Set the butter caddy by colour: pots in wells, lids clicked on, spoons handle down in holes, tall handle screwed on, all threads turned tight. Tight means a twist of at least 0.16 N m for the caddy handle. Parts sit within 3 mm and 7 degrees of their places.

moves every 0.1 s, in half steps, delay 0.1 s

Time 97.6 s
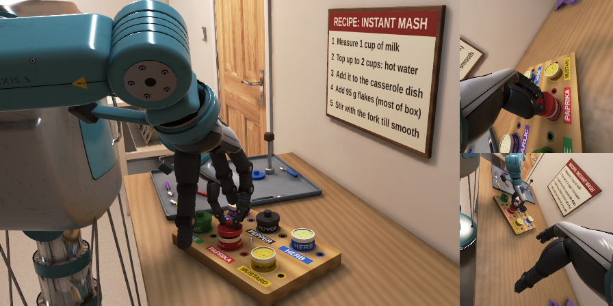C518 R493558367500600500548500588096t515488623i521606624m504606625e414511342 L494611469501600500402501522008t515464624i524440625m506441625e466558548

L499514502
L500516500
L500518500
L500516500
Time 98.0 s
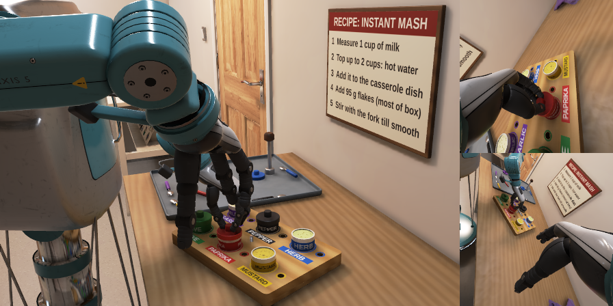C518 R493558368500600500548500588096t515488623i521606624m504606625e414511342 L494614469500600500402500522008t514464624i524440625m506441625e465559548

L500516500
L499522502
hold
Lt504477490
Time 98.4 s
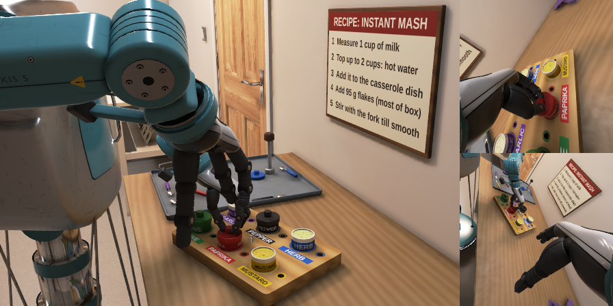C518 R492558368500600500548500588096t515488623i521606624m504606625e414511342 L494615469501600499402501522008t514464624i524440625m506441625e465559548

L500512500
L500504500
L498498499e505494498
L498492499
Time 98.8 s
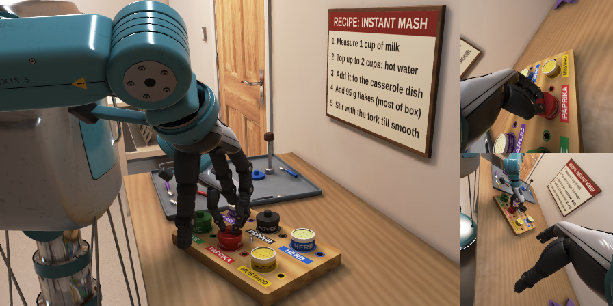C518 R493559368500600500548500588096t515488623i521606624m504606625e414511342 L494614469500600500402500522008t515464623i524440625m506441625e465559548

L500490500
hold
hold
hold
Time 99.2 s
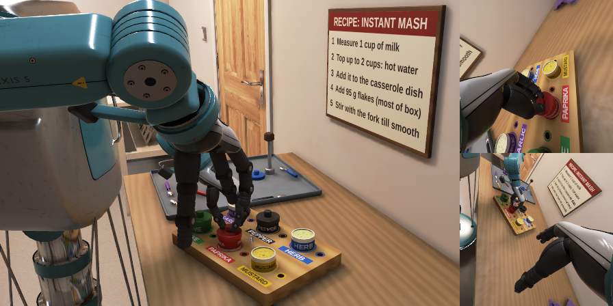C518 R493558368500600500548500588096t515488623i521606624m504606625e414511342 L494613469500600500402501522008t515464623i524440625m506441625e466558548

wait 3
L500504500
L500508500t502483494i498509497m500509496
Lt500494498i499503499m500503499
Lt500501500i500499500m500499500
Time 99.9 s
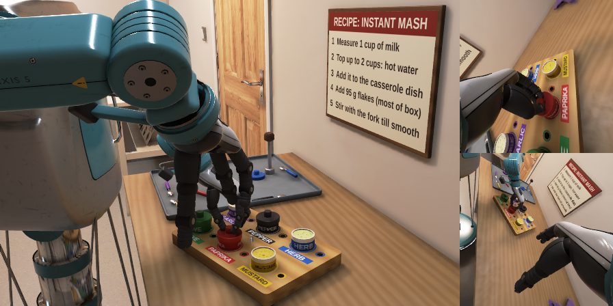C518 R493558368500600500548500588096t515488623i521606624m504606625e414511342 L494614469500600500402500522009t515464624i524439625m506441625e466559548

Lt500501500i500499500
Lt500501500i500498500m500498500
Lt500501500i500498500m500497500
Lt500506500i500494500m500493500
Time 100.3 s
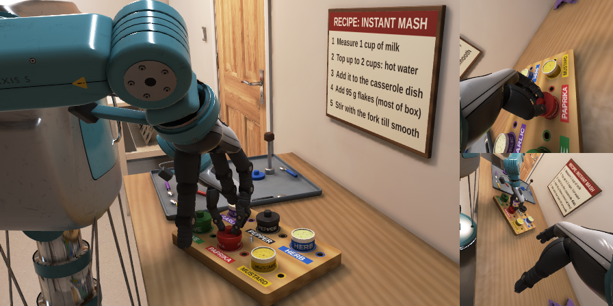C518 R493558368500600500548500588096t515488623i521606624m504606625e414511342 L494614469500600500402501522014t515467624i524437625m506438625e466559548

Lt501509500m500493500
Lt501506500
Li499499500
L501496503
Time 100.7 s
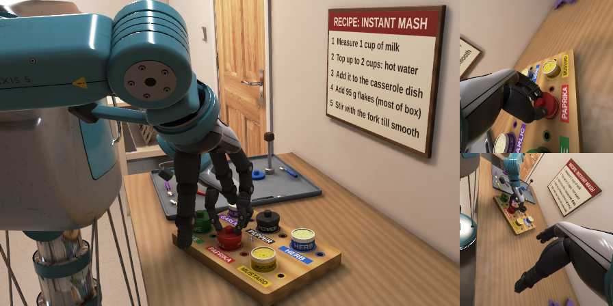C518 R493558368500600500548500588096t515488623i521606624m504606625e414511342 L494614469500600500402501522027t515474624i524432625m506431625e466559548

L509476513500502500500
L520456530500504500500
L538462562500508500500
L557480591500512500500e500456589
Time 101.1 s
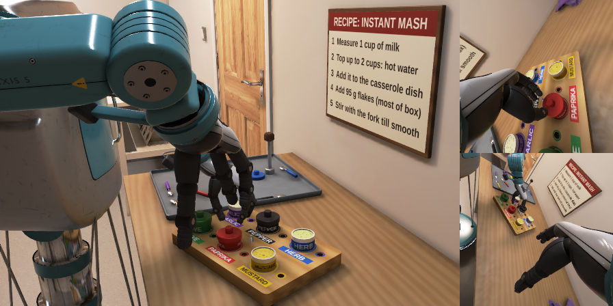C518 R493558367500600500548500588096t515488623i521606624m504606625e414511342 L498608476501600500403501525028t515474624i524432625m506431625e467554556

L561492609502514501500
L557494614500516500500
L551498616499516502500
L546498617499514502500e467454584
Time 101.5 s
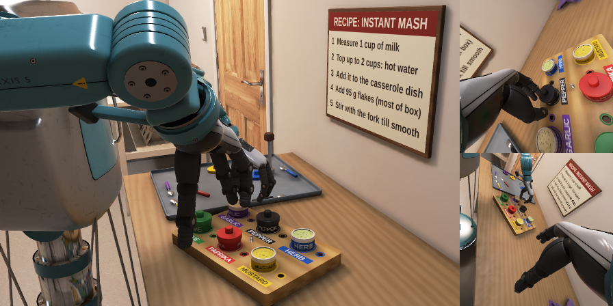C518 R493558368500600500548500588096t515488623i521606624m504606625e414511342 L511607499500600500407500536028t515474624i524432625m506431625e463545576

L541500619500514500500e462456575
L534502623500514500500e459456569
L527504624500514500500e458458562
L520504624500514500500e458460553
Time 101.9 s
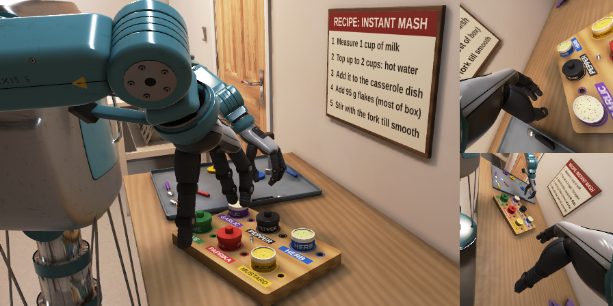C518 R493559368500600500548500588096t515488623i521606624m504606625e414511342 L519607528500600500412500547028t515474624i524432625m506431625e455536591

L513506625500516500500e459462546
L506506626500516500500
L499510627500514500500
L495512625500514500500
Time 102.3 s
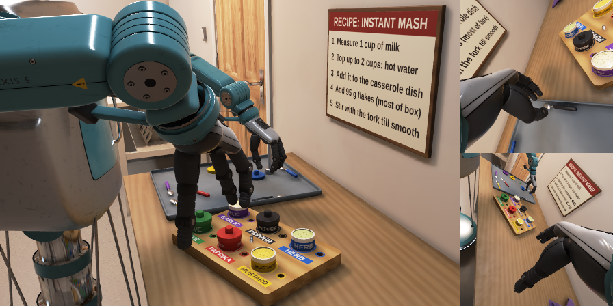C518 R493558368500600500548500588096t515488623i521606624m504606625e414511342 L520608552500600499416501555028t515474624i524432625m506431625e446529600

L487516623502516501500
L481518622502516501500
L476524618500516500500
L475530606500514500500
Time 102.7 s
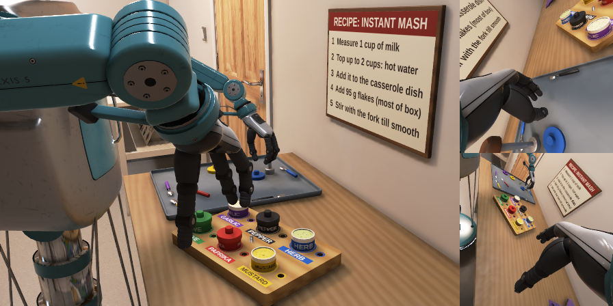C518 R493558368500600500548500588096t515488623i521606624m504606625e414511342 L517612578500600500423500563028t515474624i524432625m506431625e438531604

L479538572500510500500
L488542537500508500500
L495528513
L500510504
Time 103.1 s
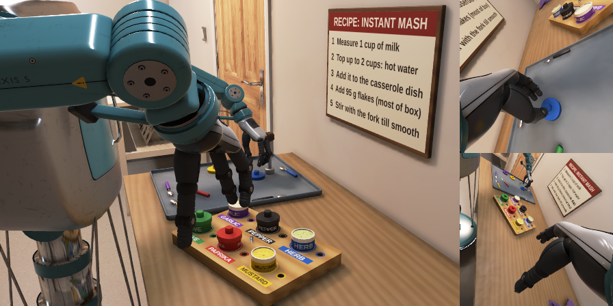C518 R493559368500600500548500588096t515488623i521606624m504606625e414511342 L515619589500600499426500568028t515474624i524432625m506431625e437536603

hold
hold
hold
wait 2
L501520498
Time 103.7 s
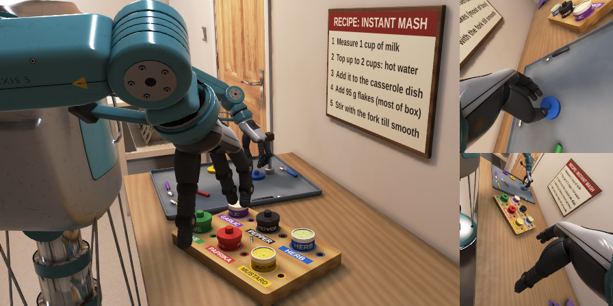C518 R493558368500600500548500588096t515488623i521606624m504606625e414511342 L515620589500600500426500568028t515474624i524432625m506431625e438536603

L503536499
L503536499502500501500
L500524500
L498512499
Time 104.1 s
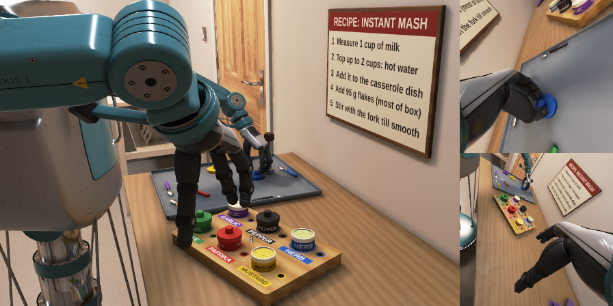C518 R493558368500600500548500588096t515488623i521606624m504606625e414511342 L515626588499600500427499568028t515474624i524432625m506431625e440540600

L500504500
hold
Lt500498500i500502500m501503500
Lt500496500i500504500m501505500
Li500505500m500505500
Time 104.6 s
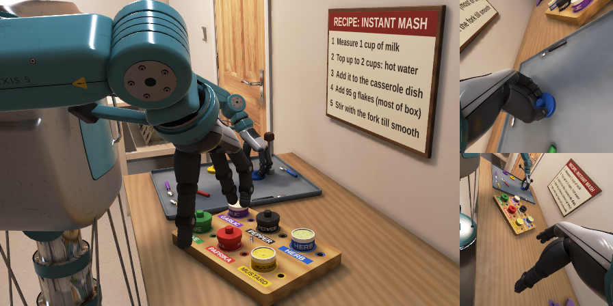C518 R493558368500600500548500588096t515488623i521606624m504606625e414511342 L515626588500600500427500568025t515473624i524433625m506433625e440541600

Lt500497501i500505500m500505500
Lt500497501i500505500m500505500
Lt500497500i500505500m500505500
Lt499495500i500505500m500505500
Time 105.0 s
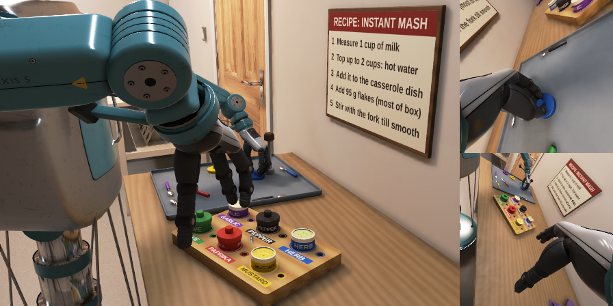C518 R493558368500600500548500588096t515488623i521606624m504606625e414511342 L515626589500600500426499568015t516469625i524439625m507440625e440541600

Lt499494500i500504500m500501500
Lt500490497i499504498m500504498
Lt502481493i498507497m499508496
Lt502478491i498509496m499511494
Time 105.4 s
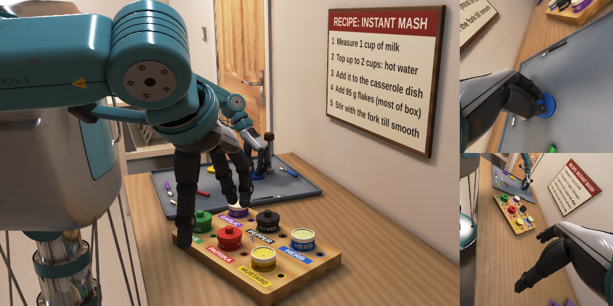C518 R493558368500600500548500588096t515488623i521606624m504606625e414511342 L515626589500600500427499568010t515467624i523441625m507441625e440541600

Li498510496
Lt502477490i498512495m499512494
hold
hold
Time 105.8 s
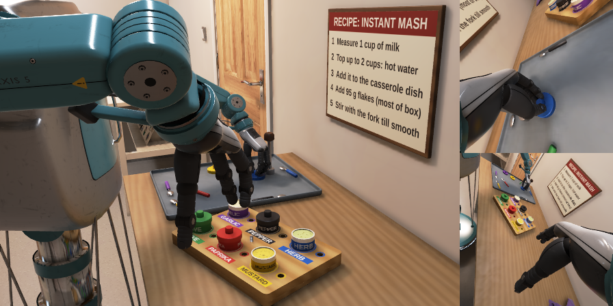C518 R493558368500600500548500588096t515488623i521606624m504606625e414511342 L515627588500600500427499568009t515466624i523442625m506442625e440541600

L503470486500502500500e496474512
L505440467500504500500e495456520
L511434434500508500500e499456515
L516446403500510500500e512470504
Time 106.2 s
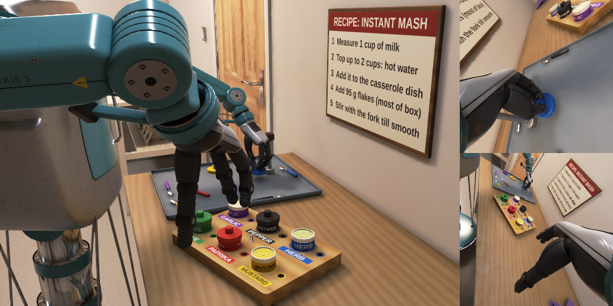C518 R493558368500600500548500588096t515488623i521606624m504606625e414511342 L516617581500600501429499570008t516465623i524442625m505442625e439534603

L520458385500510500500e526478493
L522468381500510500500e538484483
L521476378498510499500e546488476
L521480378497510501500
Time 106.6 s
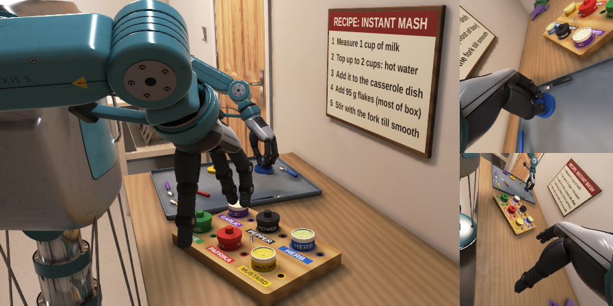C518 R493558368500600500548500588096t515488623i521606624m504606625e414511342 L520610556500600501434500575008t516465623i524442625m505442625e447530600

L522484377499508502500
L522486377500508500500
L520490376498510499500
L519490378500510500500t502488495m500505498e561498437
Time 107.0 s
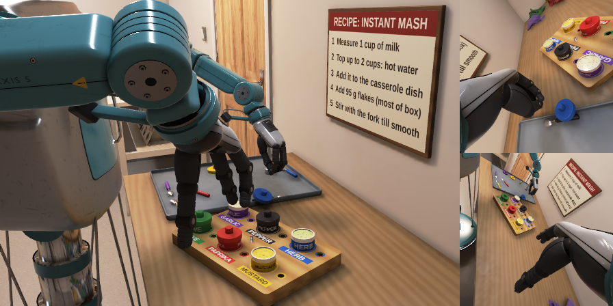C518 R493558368500600500548500588096t515488623i521606624m504606625e414511342 L524607530500600500439500580000t516454620i523447623m505450621e459531589

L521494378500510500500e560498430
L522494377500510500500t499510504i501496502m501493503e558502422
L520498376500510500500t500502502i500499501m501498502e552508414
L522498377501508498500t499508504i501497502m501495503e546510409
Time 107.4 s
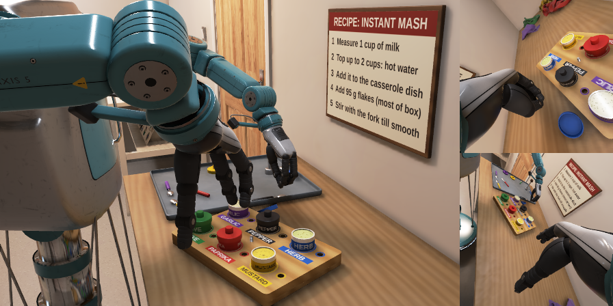C518 R493559368500600500548500588096t515488623i521606624m504606625e414511342 L528606504499600501445499584000t516458622i523444624m506446624e471531572

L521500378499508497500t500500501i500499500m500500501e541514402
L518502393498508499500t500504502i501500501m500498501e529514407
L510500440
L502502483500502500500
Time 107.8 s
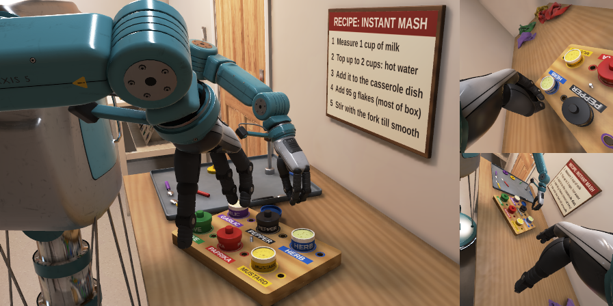C518 R493559367500600500548500588096t515488623i521606624m504606625e414511342 L531606482499600500450499586003t515462624i524443626m506444625e477533555

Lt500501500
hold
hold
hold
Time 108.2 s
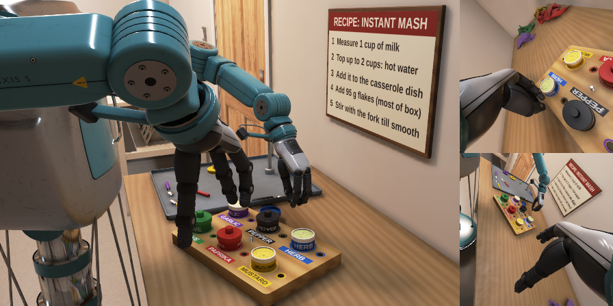C518 R493559367500600500548500588096t515488623i521606624m504606625e414511342 L531606483500600501450499587003t515462624i524444626m506444625e477533555

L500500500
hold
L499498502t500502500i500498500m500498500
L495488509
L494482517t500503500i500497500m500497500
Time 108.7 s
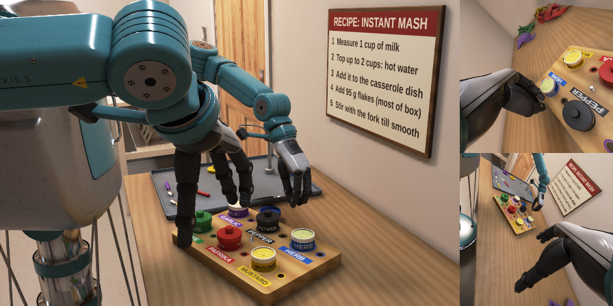C518 R493559367500600500548500588096t515488623i521606624m504606625e414511342 L531606483500600501450499587005t515463624i524443626m506443625e477533556

L492486525t500504500i500496500m500496500
L491492527
L490496529t500504500i500496500m500496500
L490500529
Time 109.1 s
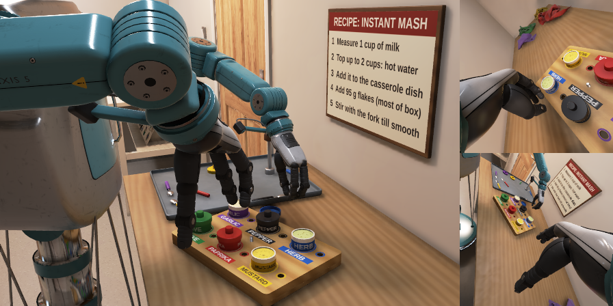C518 R493558368500600500548500588096t515488623i521606624m504606625e414511342 L530603488500600501450499587013t515467624i524439626m506439625e475531562

L489502530t500505500i500495500m500495500
L487502529t500503500i500497500m500497500
L489502530t500505500i500495500m500495500
L490504529500502500500t500503500i500497500m500498500
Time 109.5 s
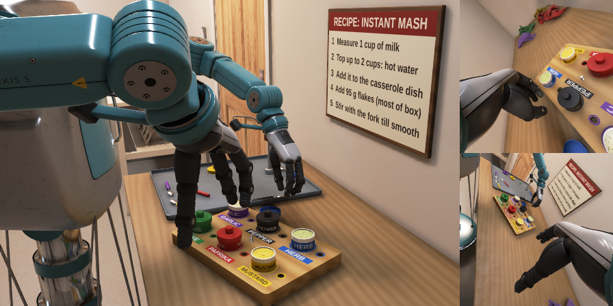C518 R493558368500600500548500588096t515488623i521606624m504606625e414511342 L527603495500600501450499587024t515472624i524434626m506434625e473531568

L490504529t500506500i500495500m500495500
L490506529t500503500i500498500m500498500
L488506528t500506500i500494500m500494500e489496521
L488508528t500502500i500497500m500497500e489496521
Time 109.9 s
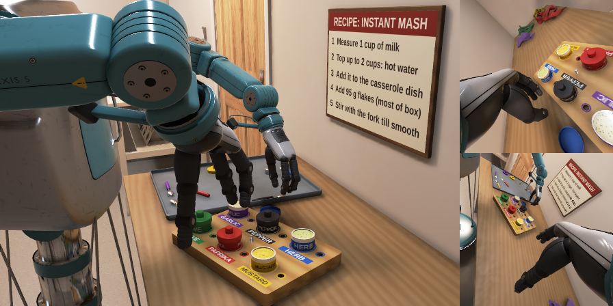C518 R493558368500600500548500588096t515488623i521606624m504606625e414511342 L525604501500600500451500587032t515477624i524430626m507430625e470531573

L490510529t500506500i500494500m500494500e487500521
L491512527t500503500i500498500m500498500e485504521
L491512527t501506500i500494500m500494500e487504518
L490514524t501502500i500498500m500498500e487506516
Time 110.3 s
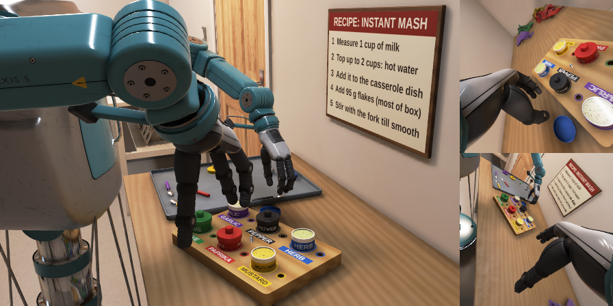C518 R493558368500600500548500588096t515488623i521606624m504606625e414511342 L523607507500600500451500587044t515483624i524423626m507424625e468531578

L490516524t500506500i500494500m500494500e487506516
L491520522t500503500i500498500m500498500e488508514
L494522521t500507500i500494500m500494500e487510512
L493524519t500503500i500498500m500498500e490512506
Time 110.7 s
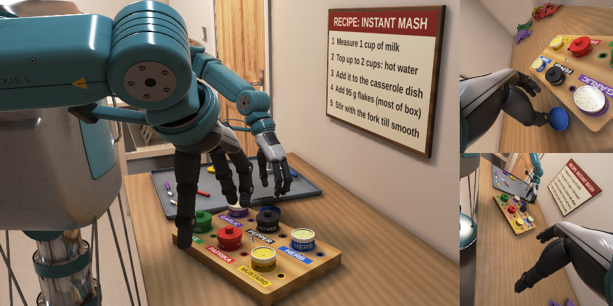C518 R493559368500600500548500588096t515488623i521606624m504606625e414511342 L521610512500600500451500587053t515487624i524419626m507419625e465533580

L495526513t500506500i500494500m500494500e492512503
L497530510t500503500i500497500m500497500e496516498
L497534505500502500500t500505500i500495500m500495500e498518495
L499530502
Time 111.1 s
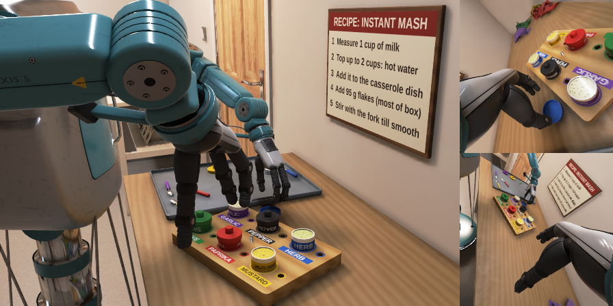C518 R493559368500600500548500588096t515488623i521606624m504606625e414511342 L520616514500600500451499587064t515493624i524414626m507414625e464536580

L500516500
hold
hold
hold
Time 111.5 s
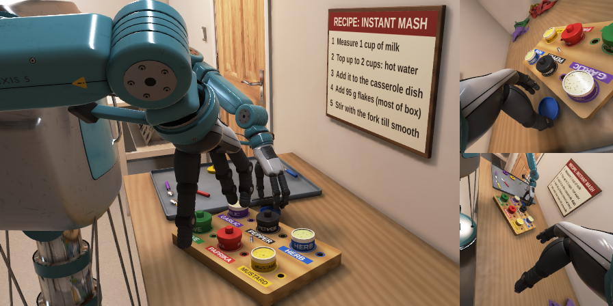C518 R493558368500600500548500588096t515488623i522605624m504606625e414511342 L520619515500600500451500587069t515495624i524411626m507411625e464538579

hold
hold
hold
hold
Ri501500500
Ri502500500m501500500
Ri502500500m502500500
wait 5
L500524504
L500544509498500499500t500498500i500501500m500502500
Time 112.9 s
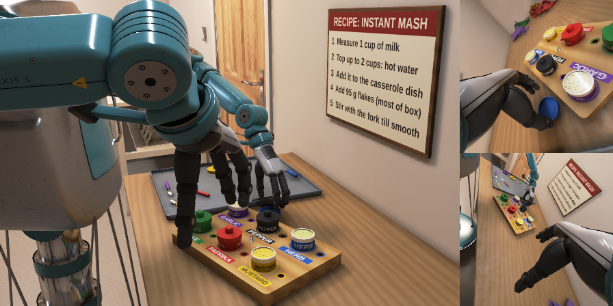C518 R493558368500600500548500588096t515488623i523606624m506606625e414511342 L520621515500600500451500587069t515495624i524411626m507411625e464539579

L499546506t500497500i499499500m500501500
L501532503t501493500i499502500m500503500
L500518500t500499500m500501500
Lt500496500i500501500m500503500
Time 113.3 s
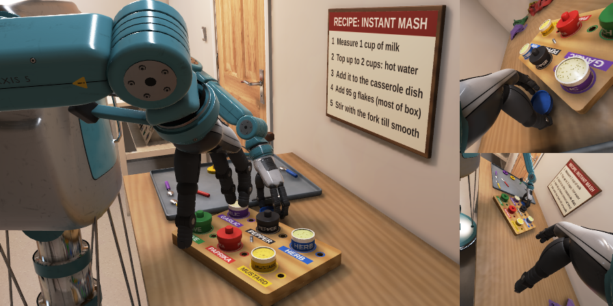C518 R493558368500600500548500588096t515488623i523606624m506606625e414511342 L520628516500600500451500587063t515491624i523413626m507414625e463544577

Lt500502500i500501500m499500500
Lt500498500m500502500
Lt500493500i500506500m500508500
Lt500490500i500510500m500511500
Lt500496500i500510500m500505500
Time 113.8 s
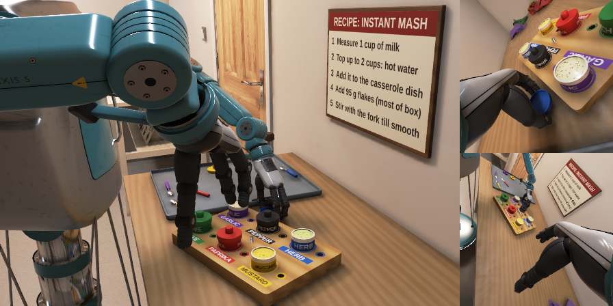C518 R493558368500600500548500588096t515488623i523606624m506606625e414511342 L520628516500600500451501587054t515487625i523417626m506419625e463544577

Lt500499500i500498500m500501500
Lt500493499i500498499m500502499
Lt501487498i500501499m500505498
Lt501487498i500504499m500506498
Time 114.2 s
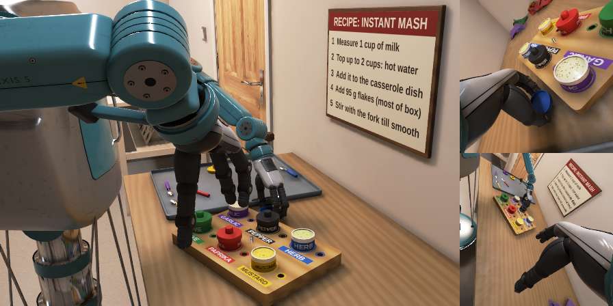C518 R493558368500600500548500588096t515488623i523606624m506606625e414511342 L520628516500600500451500587051t515485624i524418625m506420625e463544577

Lt500487498i500507499m500509498
Li499507500
Li499506500
hold
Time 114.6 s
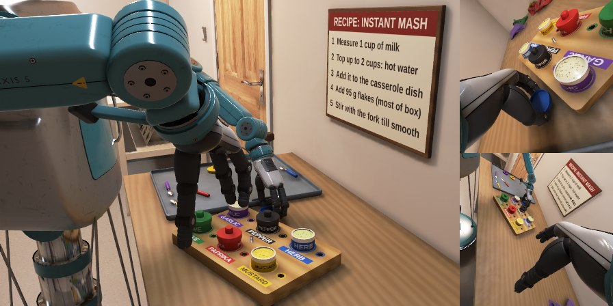C518 R493558368500600500548500588096t515488623i523606624m506606625e414511342 L520628516500600500451500587049t515484624i524419625m506420625e463544577

hold
R517494524505504516500t500502501i500497501m500499500 L500474500501502498500
R535488551511510532500t500506502i500494502m500497501 L498448499502506496500
R545488570513512540500t500504501i501496501m500495500 L500438500506516492500
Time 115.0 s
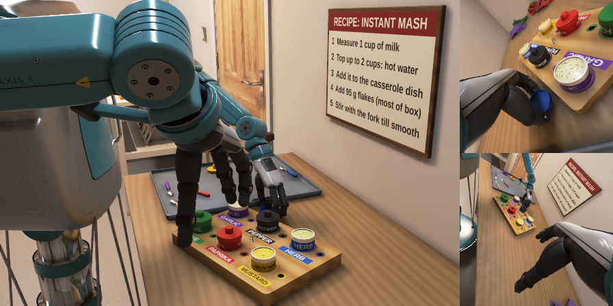C518 R495558371493600503549501587096t515489623i523604625m506606625e422514343 L520624516501600500452501588049t515484624i524419625m506420625e463541579

R547494575512514542500t500505501i500496501m500497500 L497442496509526487500e504458518
R544498578511514544500t500501500i500500499m500500499 L495442497510534480500
R541502579511514544500t500504500i500497500m500496500 L491442495512538477500
R537504582511514544500i500497500 L491442495512540477500
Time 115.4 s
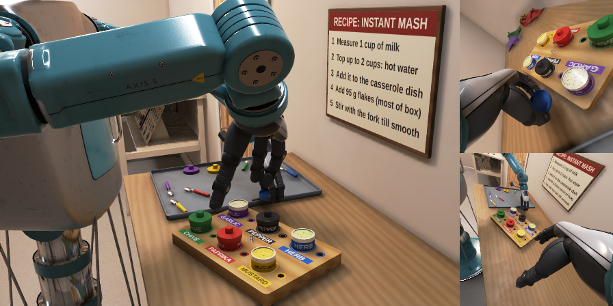C518 R503556387463592514556510582092t515494625i524599626m506602625e443521351 L520612516514599505471499596049t515484624i524420625m506420625e463533584

R535504582510514543500t500504500i500496500m500495500 L489444495510540476500
R530506582509512545500t500504500i500497500m500495500e572512557 L485446495506540474500
R526508582509512545500t500504500i500497500m501495500e567510558 L483446494505540473500
R522510585507514544500t500504500i500497500m501495500e560514559 L479448492504542475500
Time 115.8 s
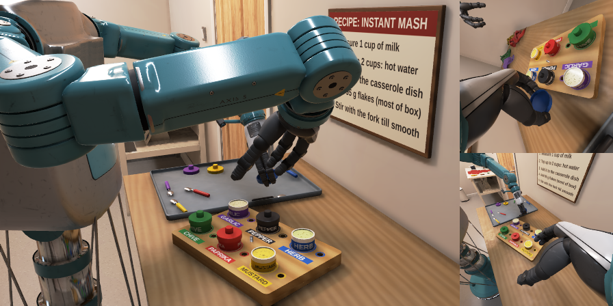C518 R510557407434570527558525577079t515500625i523594626m506595625e459524362 L517598514537593503503496600049t515484624i524419625m506420625e461527588

R519512586507514544500t500503500i500497500m500495500e553518560 L479450489501542476500
R513514585506514546500t500503500i500497500m500495500 L477450488499540475500
R511516584504514545500t500503500i500497500m500495500 L475452487497540474500
R507518584503514544500t500503500i500497500m500495500 L471454486496540473500
